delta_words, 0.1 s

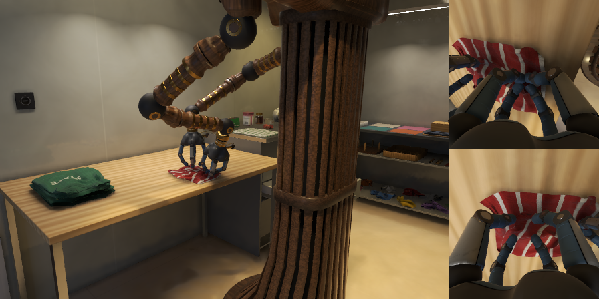R -177 469 1721, 1 100 -1, 2 -1 -100, 54, tips 0 -37 179, 37 0 179, 0 36 179, -36 0 179. L -74 492 1617, -29 91 28, 96 28 6, 5, tips 0 13 173, 9 3 171, 0 -12 173, -15 0 174. Base. Camera 1319, 0 22 98, 100 0 0

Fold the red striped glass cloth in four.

R right 3 down 7 near 3 tipaway 0 open 1t500500500i500500500m500500500r500500500 L right 0 tipaway 1 tipleft 1 close 5t500482487i472497478m500530476r533500475 B500500500
